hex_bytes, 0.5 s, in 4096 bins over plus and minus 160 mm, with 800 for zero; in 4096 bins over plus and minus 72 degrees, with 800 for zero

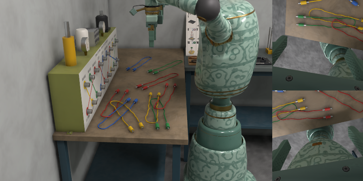R 123 348 1821, 0 100 0, 12 0 99, 110. L 62 373 1459, 0 100 0, 12 0 99, 110. Base. Camera 1586, -1 39 92, 100 3 0

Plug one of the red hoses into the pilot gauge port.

8008008008008008000008008008008008008000008677FE806
